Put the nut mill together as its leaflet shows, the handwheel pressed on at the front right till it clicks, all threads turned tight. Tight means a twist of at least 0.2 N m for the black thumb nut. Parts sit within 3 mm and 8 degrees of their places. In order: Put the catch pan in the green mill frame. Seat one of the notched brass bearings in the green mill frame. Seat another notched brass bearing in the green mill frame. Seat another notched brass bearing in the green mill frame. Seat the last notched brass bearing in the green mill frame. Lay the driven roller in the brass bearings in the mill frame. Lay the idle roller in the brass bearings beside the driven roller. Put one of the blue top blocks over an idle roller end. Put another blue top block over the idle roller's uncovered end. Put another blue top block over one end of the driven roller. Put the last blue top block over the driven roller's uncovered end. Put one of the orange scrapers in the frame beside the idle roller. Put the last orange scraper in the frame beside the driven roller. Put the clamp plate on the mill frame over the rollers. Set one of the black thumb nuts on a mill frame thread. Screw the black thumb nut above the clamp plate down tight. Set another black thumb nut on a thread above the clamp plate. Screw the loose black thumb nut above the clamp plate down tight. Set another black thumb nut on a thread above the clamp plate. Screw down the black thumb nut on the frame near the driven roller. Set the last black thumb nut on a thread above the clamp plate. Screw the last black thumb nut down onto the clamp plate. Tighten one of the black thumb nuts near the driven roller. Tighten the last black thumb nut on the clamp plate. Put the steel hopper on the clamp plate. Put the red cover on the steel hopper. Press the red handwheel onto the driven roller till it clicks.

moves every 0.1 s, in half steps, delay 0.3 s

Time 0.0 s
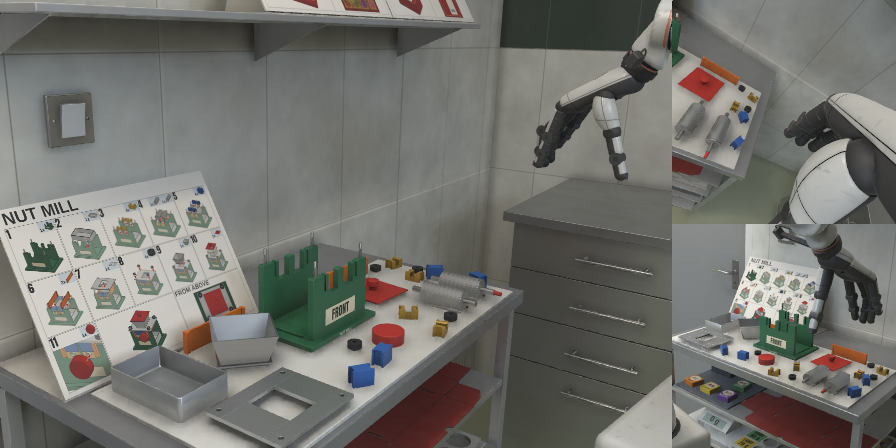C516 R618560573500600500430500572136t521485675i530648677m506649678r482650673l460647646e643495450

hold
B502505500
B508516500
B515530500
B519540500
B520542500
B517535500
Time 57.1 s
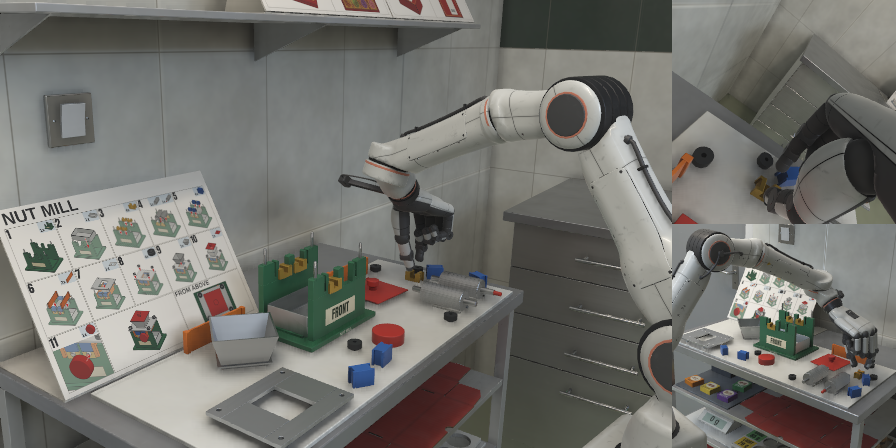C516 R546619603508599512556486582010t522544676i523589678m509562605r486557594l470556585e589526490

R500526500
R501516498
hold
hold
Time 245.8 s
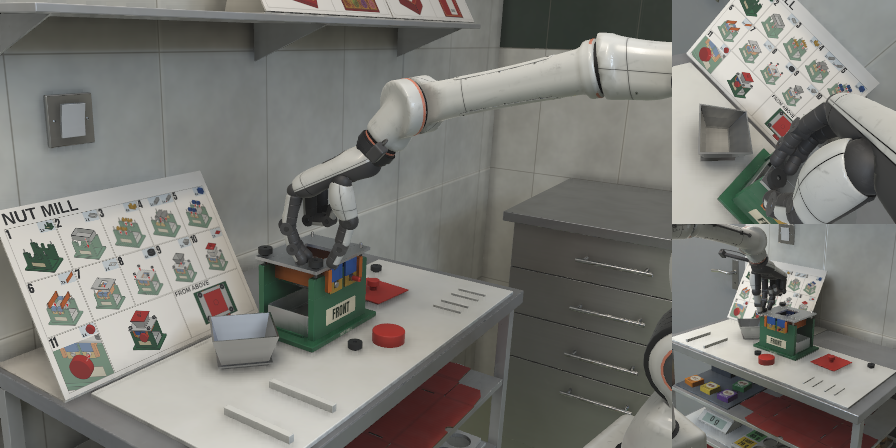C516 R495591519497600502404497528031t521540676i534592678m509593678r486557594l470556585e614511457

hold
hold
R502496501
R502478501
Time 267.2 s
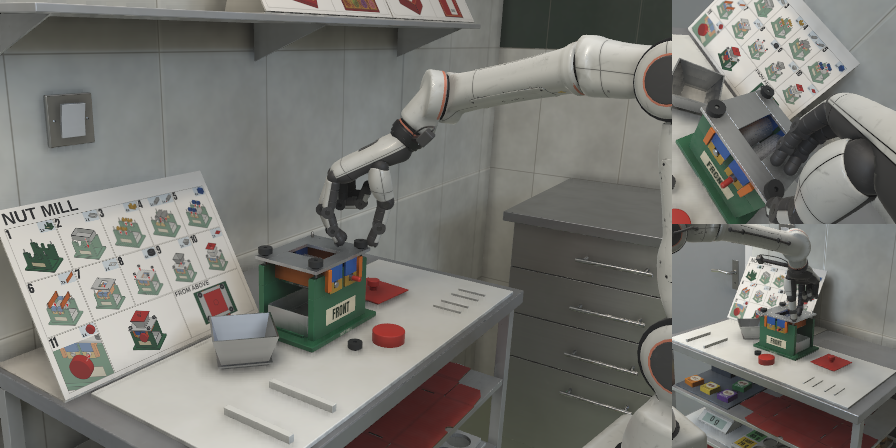C516 R511590544497600501402497518034t519537677i534592678m509592678r486557594l470555585e612511462

R526500556
R512502566m500494498
R494502553m500493497
R478502530m500499499
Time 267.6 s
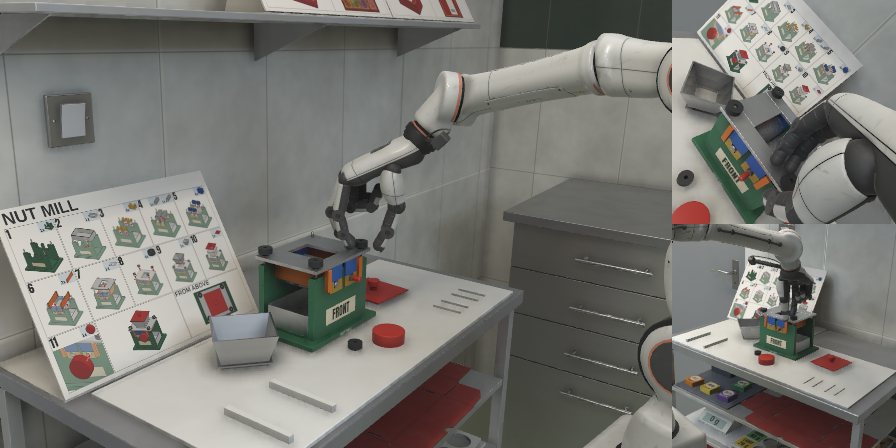C516 R516590544496600501402496518033t522541676i534592678m509599680r486557594l470555585e613511462

R466500494
R467498467
R479498452
R496498445
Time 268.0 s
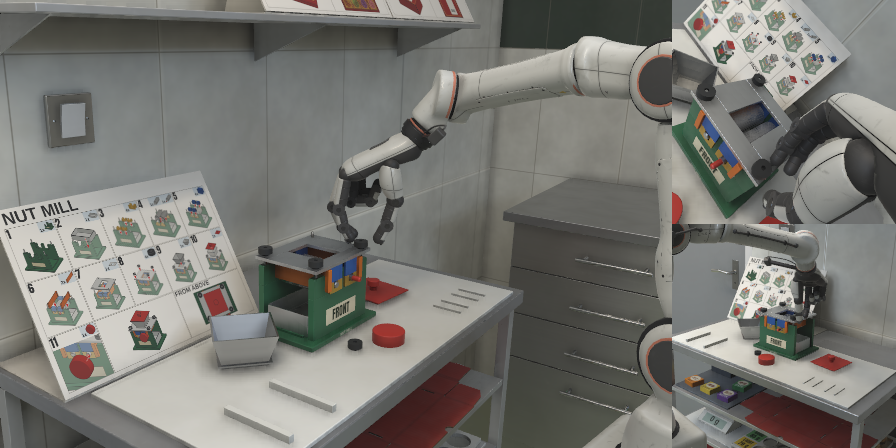C516 R514590553497600500402497519030t522540677i534592678m509591677r486557594l470555585e609513468

R510498444t507506499
R524496462t508508499
R537498497t502502500
R536500530t499500500
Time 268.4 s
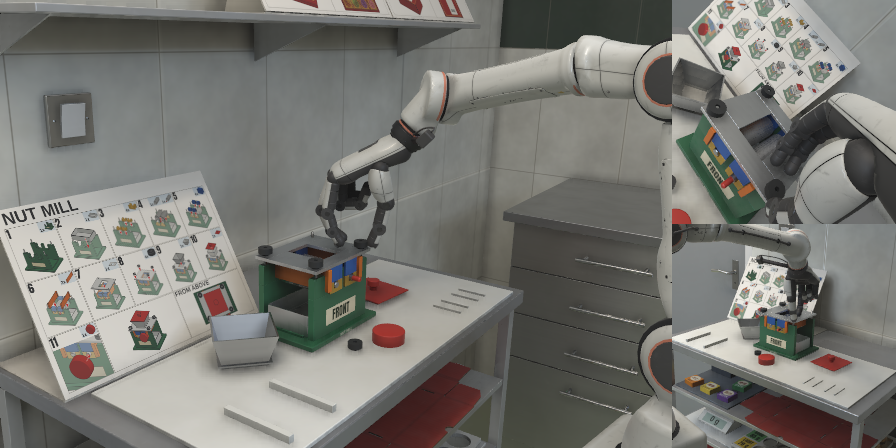C516 R511590544497600501402497519034t519537677i534592678m509592677r486557594l470555585e612511462

R526500556
R514502560
R499502538m499493498
R490502511m500499500
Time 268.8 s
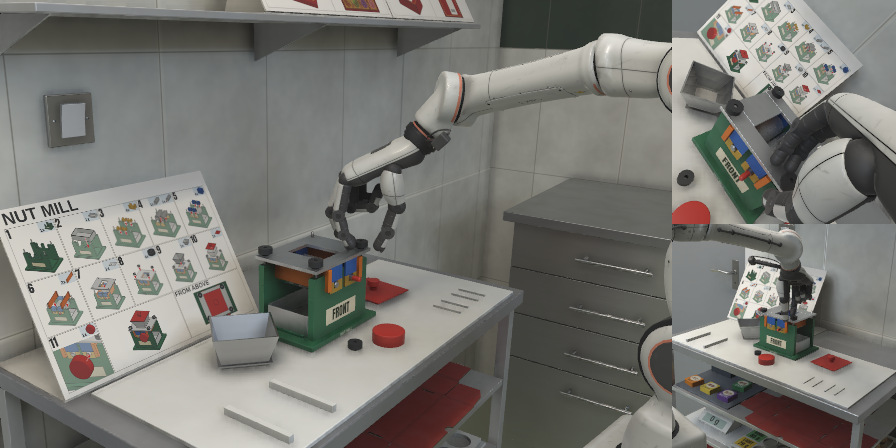C516 R516590544496600501402496518033t522541676i534592678m510599679r486557594l470555585e613511462

R485500482i499495499
R489498473i499497499
R495498483
Ri500501500
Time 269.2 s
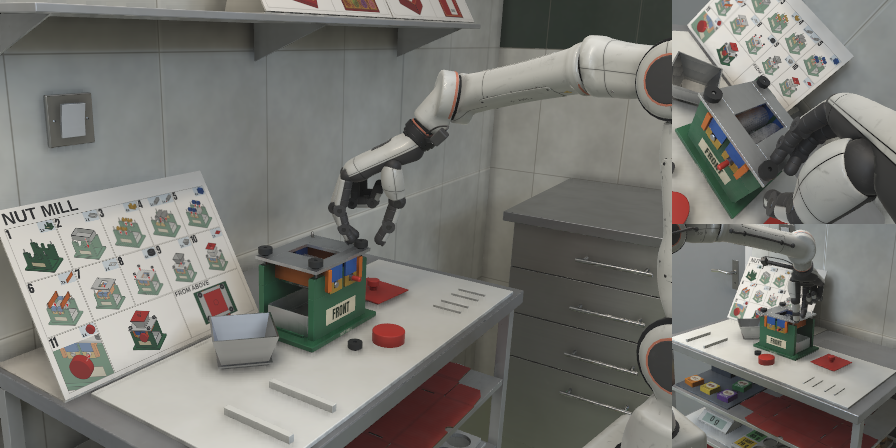C516 R515590550497600500402497519030t521541676i534593678m509592677r486557594l470555585e611512465

R502498501
hold
R503498499499492502500
R504498499499480502500
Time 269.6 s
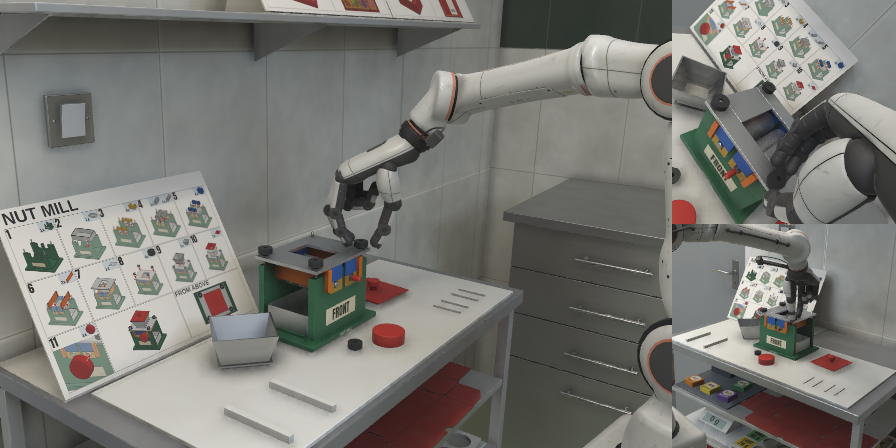C516 R514590547497600501402497519030t521541676i533592678m509592678r486557594l470555585e612512464

R504500499499462502500
R502500501500442500500
R501500503498430499500
R501500503498422499500
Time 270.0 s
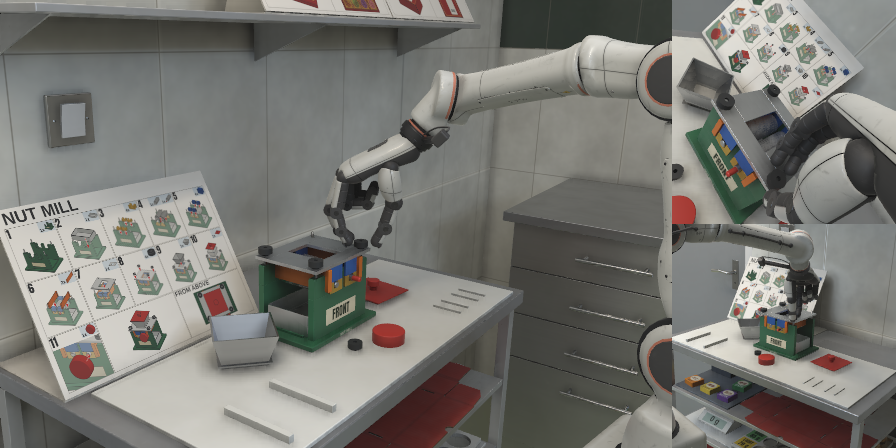C516 R514590547496600501400496503030t521541676i533593678m509592678r486557594l470555585e610512467

R501502503498432499500
R500500500496448499500
R501500498496468499500
hold
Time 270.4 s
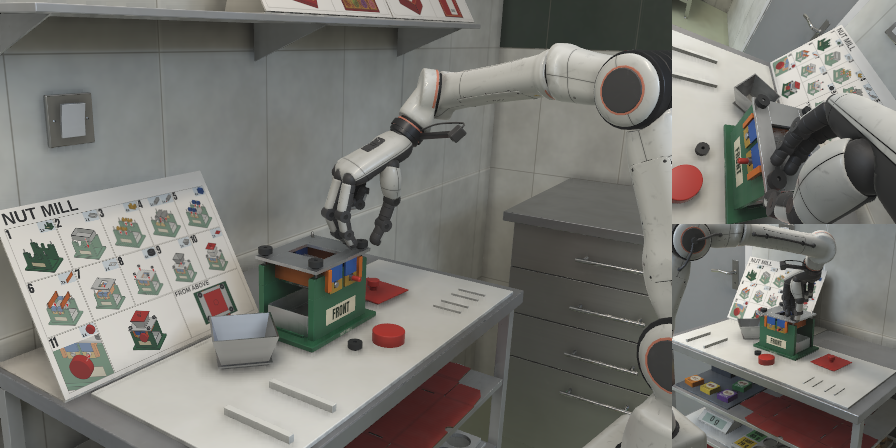C516 R514590547495600500412496452030t521541676i533593678m509592678r486557594l470555585e601518482

hold
hold
R502500501t500502500i500499500m500498500
R501500503499500497500t500504500i500496500m500495500
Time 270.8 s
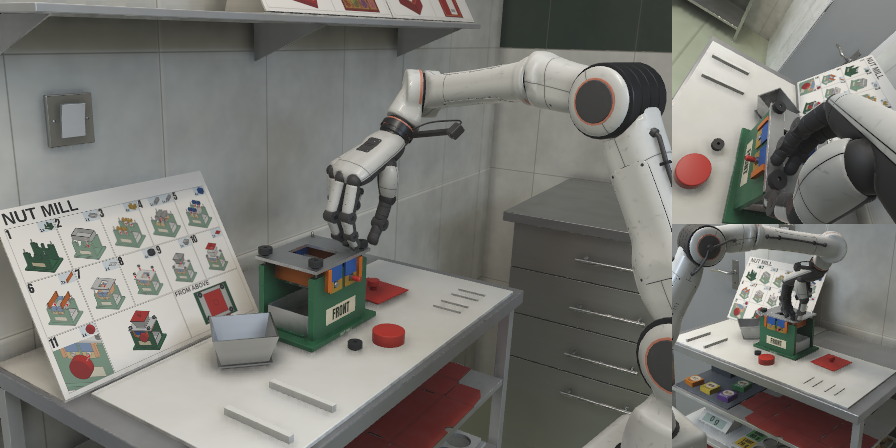C516 R514590547496600498420495440030t521541676i533593678m509592678r486557594l470555585e598521487

hold
R500502500500502500500t500503500i500496500m500495500
R503502499500516500500t500503500i500496500m500495500
R503500497500530500500t500503500i500496500m500495500
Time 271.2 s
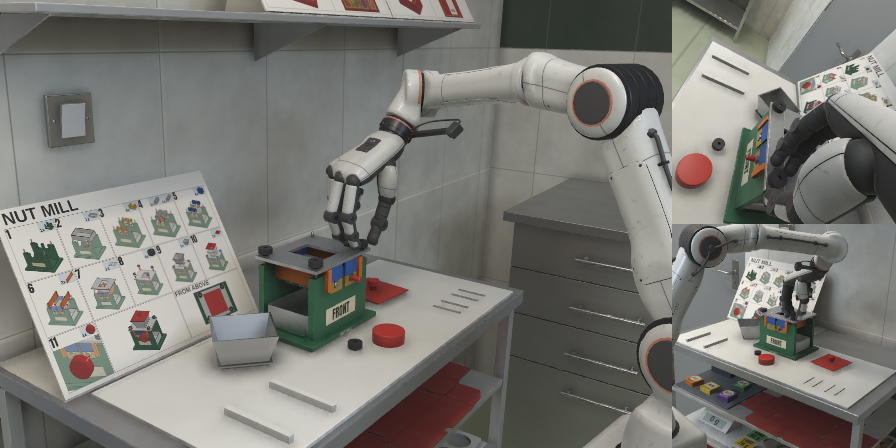C516 R514590548497600497420496440024t521544676i533589678m509588678r486557594l470555585e597521488

R505500498500534500500t500503500i500496500m500501500
R505500498502536501500t500499500i500496500
R504500499502536501500t501500500i500501500m500498499
R503500497502536501500t501513496i499494498m500490497r500501498l500500498
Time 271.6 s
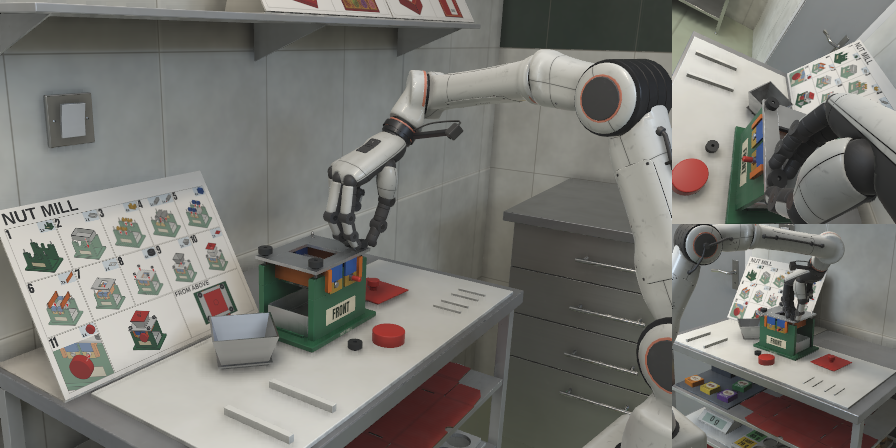C516 R514591547497600497411496455019t521546677i534585678m509586679r486557594l470555585e600518483

R503500499502536501500t503528490i498488495m499484494r500500496l501500496
R503498499501536503500t504538484i497482493m499480491r500500496
R504498499501536503500t505537485r500500496l501501496
R503498499502536501500r500500496l501501496
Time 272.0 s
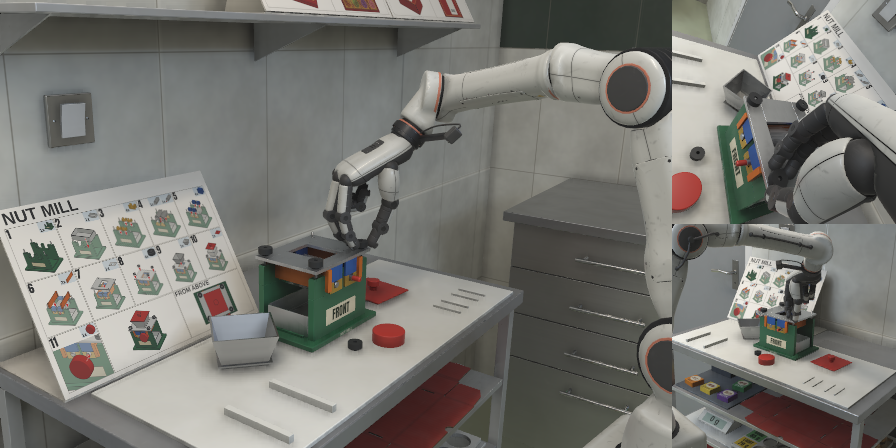C516 R514591547497600498402496481015t521548676i534583677m509585677r486557592l470556583e605515475

R503498499502536501500t506535486r500501496
R503498499502536501500r500501496l500501497
R503498499500536500500r500501496l500501497
R501498498500536500500
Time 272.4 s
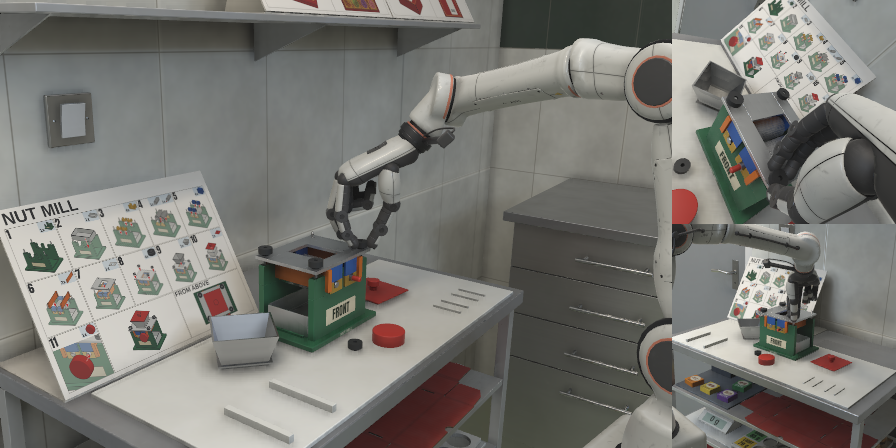C516 R514591547495600499400495508013t520549676i534583677m510584677r486557587l470556578e610512467

R503498499503536499500r500501496l500501497
R503498499503536499500
R503498499500536500500
R503498499500536500500t507535485r499502499l500501499
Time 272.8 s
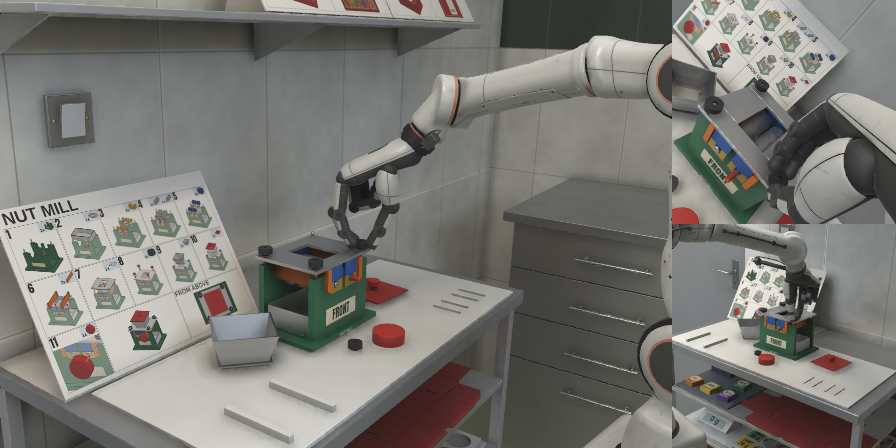C516 R514591547496600500406496534013t520549676i534583677m510584677r486558583l470558575e614511461

R503498499500536500500
R503498499500536500500
R503498499500536500500m498481491r500502499
R501498498501536498500
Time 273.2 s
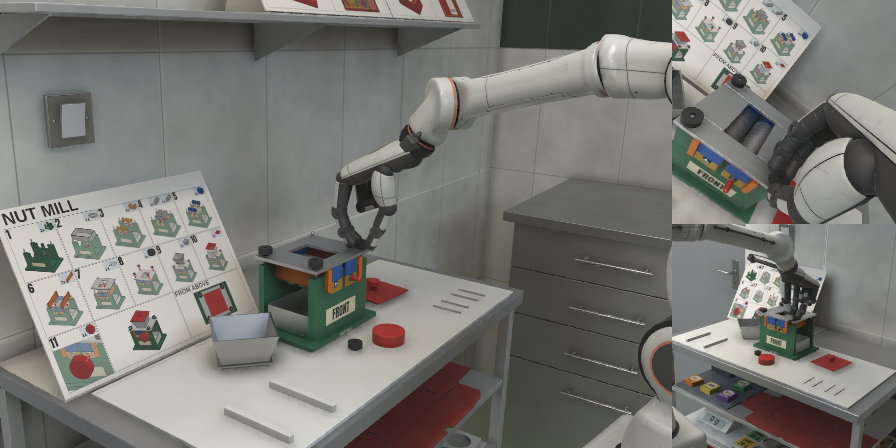C516 R514591547496600501418496557013t521549675i534583677m510584677r486559580l469559573e617510457

R501498498501536498500
R502498501500538500500
R502498501500536500500
R502498501500536500500
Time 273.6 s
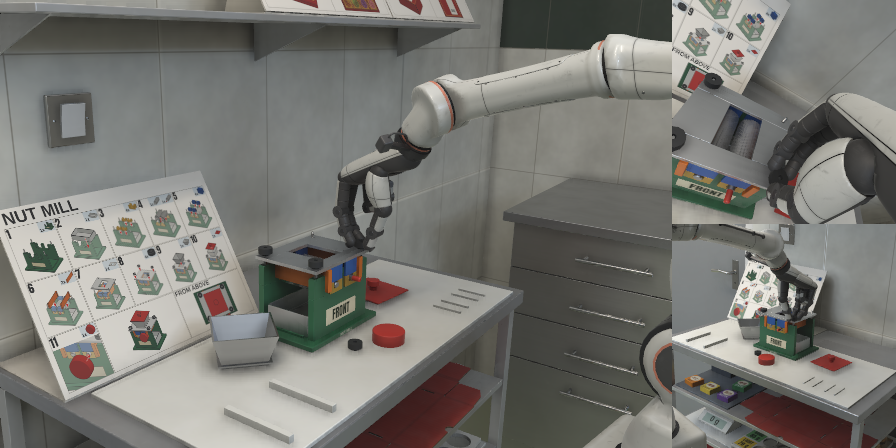C516 R514591546497600502436496577013t521550675i534583677m509584677r486561580l469559572e617510455

R502498501501536498500
R502496501501534498500
R502496501500522500500
hold
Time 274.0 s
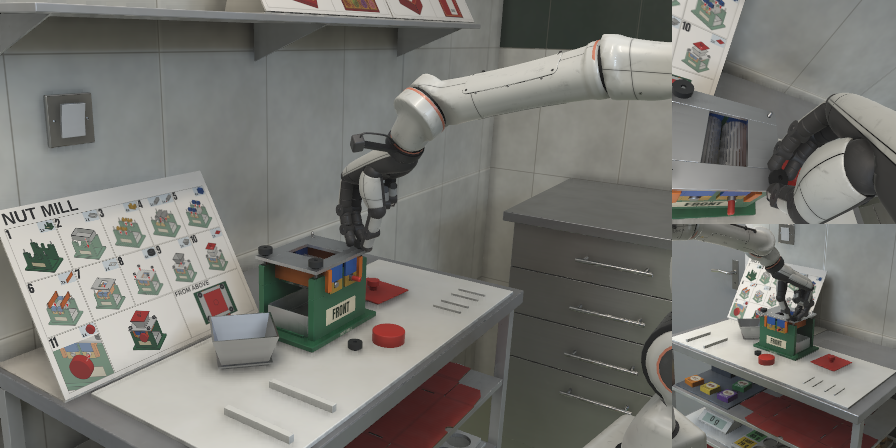C516 R514591546497600503459496591013t521550675i534583677m509584677r486561580l469559572e616510456

hold
R502496501501500498500
Rt505527490i497487495m499486493
Rt502509497i499496498m500495498
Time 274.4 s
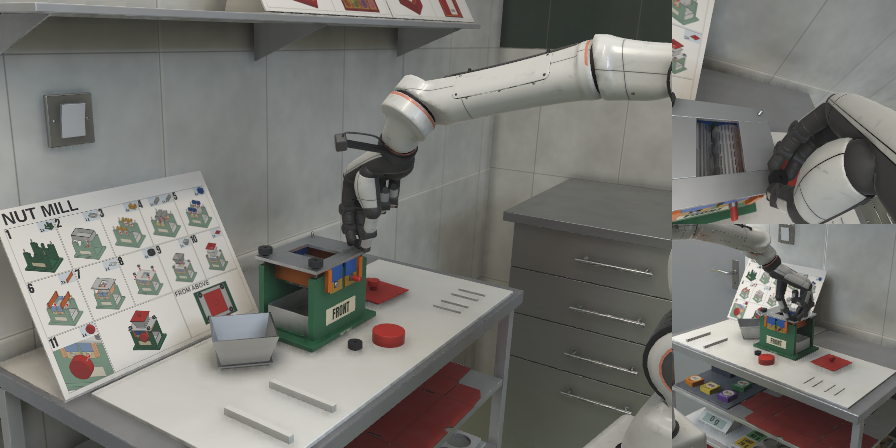C516 R514591546498600503468496595013t521550675i534583677m509584677r486561580l469559572e615511456

Rt500499500i500501500m500501500
Rt500499500i500501500
Rt500499500i500502500m500502500
Rt500499500i500502500m500502500
Rt500495500i500506500m500506500r500499502l500499502
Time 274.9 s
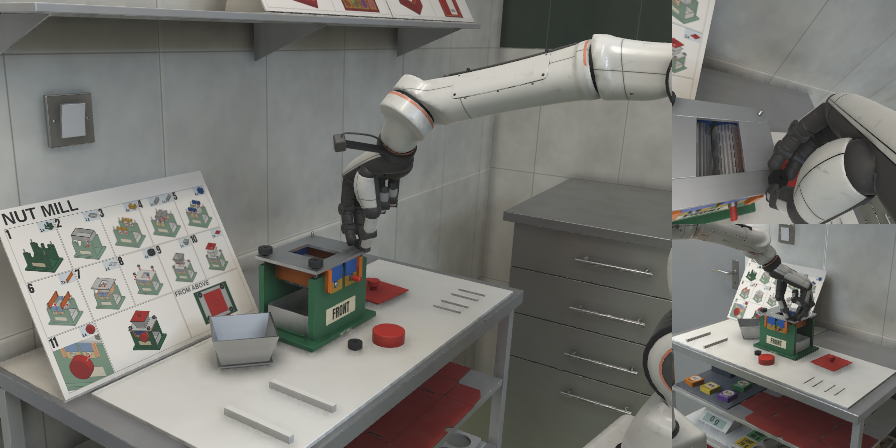C516 R514591546499600504468496595016t521547676i535584677m509585678r486561580l469559572e615511456

Rt500494500i499508500m500506500r500500505l500500504
Ri499506500r500498505l500498504
Ri499502501r500495506l501497508
Rt501499501r500496506l501498505
